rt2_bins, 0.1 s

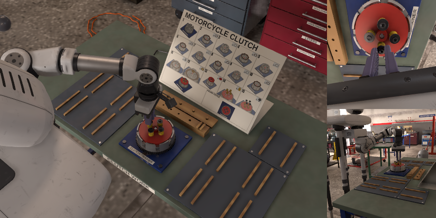R 598 23 103, 0 0 -100, -96 -28 0, 14. Base. Camera 34 -474 1026, 51 40 -76, 62 -79 0

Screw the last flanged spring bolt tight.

0 128 128 128 128 128 128 253 128 128 128
